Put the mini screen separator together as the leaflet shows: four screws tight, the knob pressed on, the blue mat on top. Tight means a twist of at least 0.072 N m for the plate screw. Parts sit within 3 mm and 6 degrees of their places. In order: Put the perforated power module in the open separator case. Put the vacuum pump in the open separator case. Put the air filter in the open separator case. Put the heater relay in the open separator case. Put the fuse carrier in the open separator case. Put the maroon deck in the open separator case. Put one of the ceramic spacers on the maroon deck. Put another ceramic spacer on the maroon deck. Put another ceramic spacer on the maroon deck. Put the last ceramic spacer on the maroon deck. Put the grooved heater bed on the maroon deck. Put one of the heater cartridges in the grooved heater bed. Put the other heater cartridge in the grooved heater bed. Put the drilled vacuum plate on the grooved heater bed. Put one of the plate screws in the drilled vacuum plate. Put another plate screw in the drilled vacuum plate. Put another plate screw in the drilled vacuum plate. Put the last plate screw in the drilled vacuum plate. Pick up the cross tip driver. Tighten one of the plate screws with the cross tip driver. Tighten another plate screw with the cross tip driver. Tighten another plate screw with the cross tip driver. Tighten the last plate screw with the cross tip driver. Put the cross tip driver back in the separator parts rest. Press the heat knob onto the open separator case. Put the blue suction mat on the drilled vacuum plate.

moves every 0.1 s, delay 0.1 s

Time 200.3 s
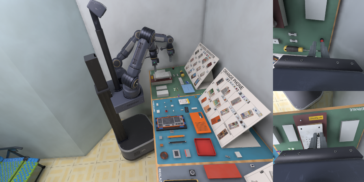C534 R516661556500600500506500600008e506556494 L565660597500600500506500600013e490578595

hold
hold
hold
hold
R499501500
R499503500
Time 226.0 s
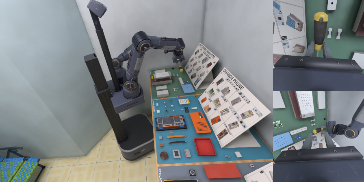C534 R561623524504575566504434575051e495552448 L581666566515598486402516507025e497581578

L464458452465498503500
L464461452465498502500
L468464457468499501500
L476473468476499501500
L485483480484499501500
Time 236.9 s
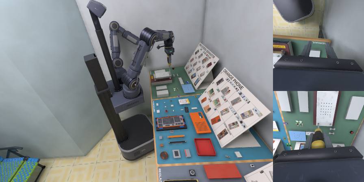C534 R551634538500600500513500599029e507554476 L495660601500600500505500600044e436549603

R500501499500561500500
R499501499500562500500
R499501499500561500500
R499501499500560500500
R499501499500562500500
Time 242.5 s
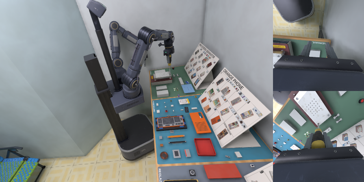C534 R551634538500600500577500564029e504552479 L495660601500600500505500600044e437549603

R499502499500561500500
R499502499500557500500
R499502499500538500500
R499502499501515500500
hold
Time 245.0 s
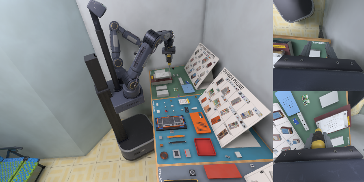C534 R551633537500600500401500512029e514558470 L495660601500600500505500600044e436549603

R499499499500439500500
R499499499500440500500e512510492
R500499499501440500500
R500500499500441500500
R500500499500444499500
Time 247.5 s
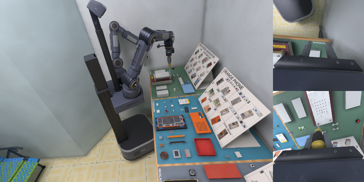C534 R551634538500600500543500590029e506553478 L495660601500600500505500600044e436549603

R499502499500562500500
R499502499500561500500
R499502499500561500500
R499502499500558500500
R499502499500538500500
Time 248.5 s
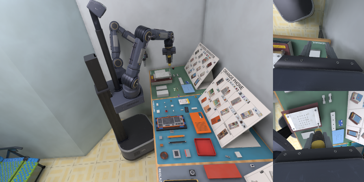C534 R551634537500600500599500483029e500550483 L495660601500600500505500600044e436549603

R499495499501477500500
R499497499501455500500
R499498500500442500500
R499499500500441500500
R499499500500441500500
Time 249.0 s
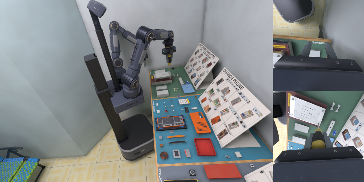C534 R551633538500600500584500554029e503552479 L495660601500600500505500600044e436549603

R499499499500440500500
R499499499500440500500
R498500500500439500500
R499500500500439500500
R499499499500440500500
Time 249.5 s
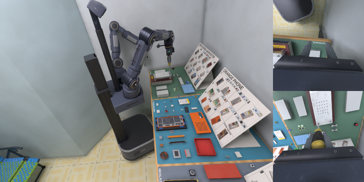C534 R551633538500600500494500600029e507554476 L495660601500600500505500600044e436549603

R499499499500440500500
R498499499500441500500e511507492
R498499499500440500500
R499500499500440500500
R499500499500440500500
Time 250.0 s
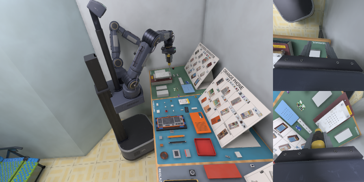C534 R551633537500600500409500542029e512557471 L495660601500600500505500600044e436549603

R499499499500440500500
R499499499500440500500
R500499499500440499500
R500499499500439500500e512510492
R499499498500440500500
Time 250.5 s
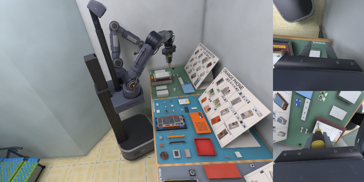C534 R551633537500600500420500440029e517561468 L495660601500600500505500600044e436549603

R500500499500440500500
R499500499500443500500
R500503500501463500500
R499506499501489500500
R499505499500521500500
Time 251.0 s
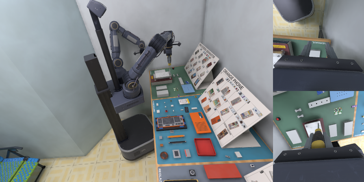C534 R551634537500600500480500402029e520564465 L495660600500600500505500600044e437549603

R498502500500545500500
R499502500500558500500
R499502500500562500500e492494507
R499502500500561500500
R499502500500561500500
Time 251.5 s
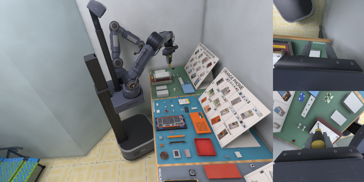C534 R551634537500600500409500458029e516560469 L495660601500600500505500600044e436550603

R499502500500560500500
R499502500500562500500
R499502500500561500500
R499502499500562500500
R499502499500561500500
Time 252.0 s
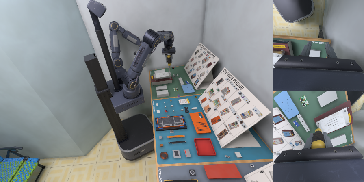C534 R551634538500600500418500558029e511556473 L495660601500600500505500600044e436550603

R499502499500563500500
R499502500500561500500e495496506
R500502499500562500500
R500502499501561500500
R500502499501562500500
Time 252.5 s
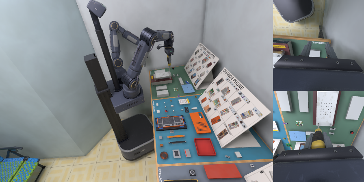C534 R551634538500600500513500599029e507554476 L495660601500600500505500600044e437549603

R499502499500561500500
R500502499500561500500
R499502499500561500500
R499502499500561500500
R499502499500561500500
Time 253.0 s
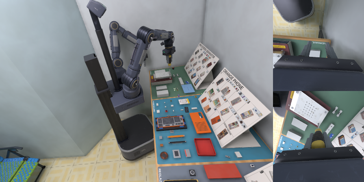C534 R551634537500600500593500536029e503551481 L495660601500600500505500600044e437549603

R499502499500557500500
R499502499500537500500
R499502499500516500500
hold
hold
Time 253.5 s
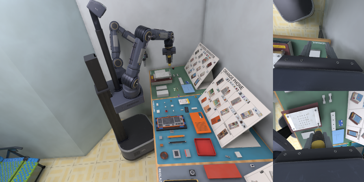C534 R551634537500600500598500482029e500550483 L495660601500600500505500600044e437549603

R499498499
R499495499500496500500
R499495499500476500500
R499497500501455500500
R499499500501443500500e511505490
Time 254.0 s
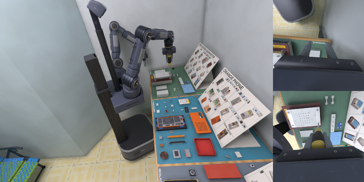C534 R551633537500600500599500515029e501551482 L495660601500600500505500600044e436549603

R499499500500441500500
R499499499500441500500
R499499499500440500500
R499499499500440500500
R498499500500440500500
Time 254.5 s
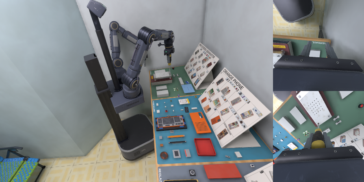C534 R551633537500600500536500593029e506553477 L495660601500600500505500600044e436549603

R499499500500439500500
R499499499500440500500
R499499499500439500500
R498500499500440500500e511507491
R498500499500440500500
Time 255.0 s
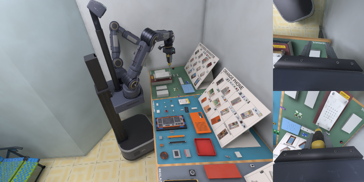C534 R551633538500600500435500576029e510555473 L495660601500600500505500600044e436549603

R499499499500440500500
R499499499500440500500
R499499499500441500500
R499499499500440500500
R500499499500441500500
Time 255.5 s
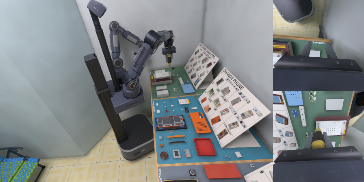C534 R551633537500600500402500479029e514559470 L495660601500600500505500600044e436549603

R500500499500440500500
R500500499500441500500e512510492
R499499499501440500500
R499500499501443500500
R499503499500463500500
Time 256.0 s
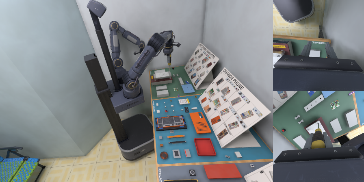C534 R551633537500600500469500405029e520563466 L495660600500600500505500600044e437549603

R499506499500489500500
R499504500500522500500
R499502499500545500500
R499502500500558500500
R499502500500561500500
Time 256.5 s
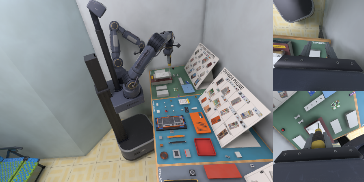C534 R551634537500600500436500423029e518561467 L495660600500600500505500600044e437549603

R499502500500562500500e493494507
R499502500500562500500
R499502500500561500500
R499502500500561500500
R499502500500561500500
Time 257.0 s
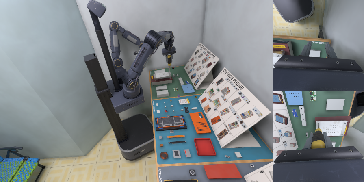C534 R551634537500600500402500520029e513558471 L495660601500600500505500600044e437549603

R499502500500561500500
R499502500500562500500
R499502499501562500500
R499502499501562500500
R500502499500562500500
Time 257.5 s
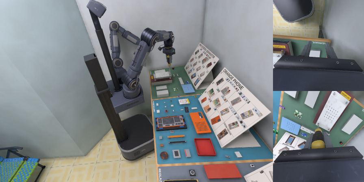C534 R551634537500600500471500596029e508554475 L495660601500600500505500600044e437549603

R500502500500561501500e496498508
R500502499500562500500
R499502499500562500500
R499502499500561500500
R499502499500561500500
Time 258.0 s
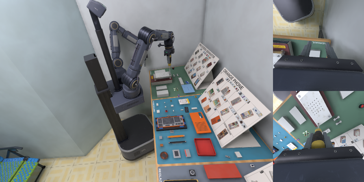C534 R551634538500600500570500572029e504552479 L495660601500600500505500600044e437549603

R499502499500562500500
R499502499500561500500
R499502499500557500500
R499502499500538500500
R499502499500516500500
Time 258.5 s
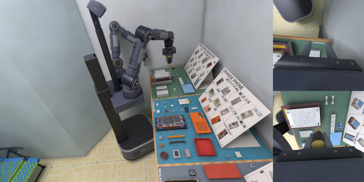C534 R551634537500600500599500485029e500550483 L495660601500600500505500600044e437549603

hold
hold
R499498499
R499495499500496500500
R499495499500477500500
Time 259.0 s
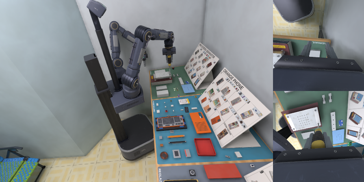C534 R551634537500600500598500483029e500550483 L495660601500600500505500600044e437549603

R499496500500455500500
R499498500501442500500e511504490
R499499500501440500500
R499500499500440500500
R499499499500441500500
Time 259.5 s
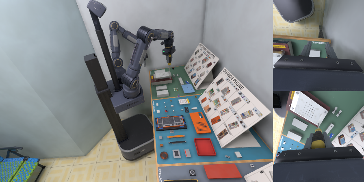C534 R551633537500600500578500563029e503551479 L495660601500600500505500600044e436549603

R499499500500440500500
R499499499500440500500
R498499499500441500500
R498499499500440500500
R499500499500441500500
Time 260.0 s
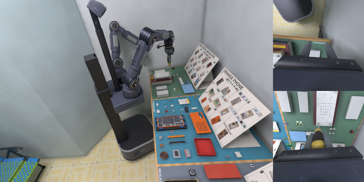C534 R551633538500600500472500596029e508554475 L495660601500600500505500600044e436549603

R499500499500440500500e511508492
R499499499500439500500
R499499499500441500500
R499499499500440500500
R499500499500440500500
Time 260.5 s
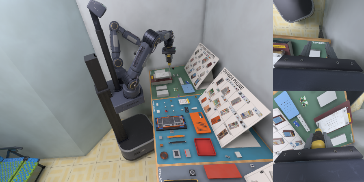C534 R551633537500600500402500522029e512557471 L495660601500600500505500600044e436549603

R499499499500440500500
R499499499500441500500
R499499499500440500500e512510492
R500500499500440500500
R500500499501440500500
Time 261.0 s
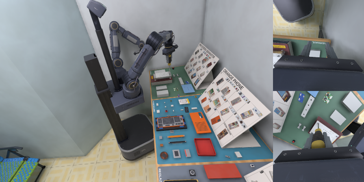C534 R551633537500600499435499424029e518562467 L495660601500600500505500600044e436549603

R500500499501444500500
R499502499500463500500
R499505500500489500500
R498505500500521500500
R498502499500545500500
